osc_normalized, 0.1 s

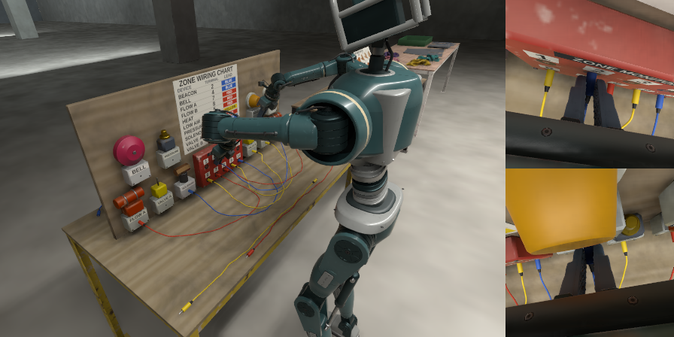R 610 -270 232, 49 0 -87, 0 -100 1, 11. L 608 54 123, 53 -8 -84, 1 -99 10, 11. Base. Camera -206 844 744, 53 -68 -51, -80 -60 -3

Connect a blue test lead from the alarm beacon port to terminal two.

[0.004, -0.001, 0.000, 0.000, 0.000, 0.000, 1.00, 0.000, 0.000, 0.000, 0.000, 0.000, 0.000, 1.00, -0.002, 0.000, 0.000]
